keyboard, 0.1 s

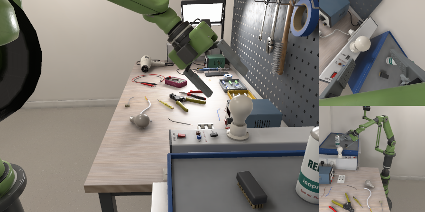R 146 202 547, 66 72 -19, 58 -66 -48, 100. Camera 1305, -2 43 90, 100 4 0

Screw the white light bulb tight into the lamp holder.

> a10 r5 s2 k2 q5 l1
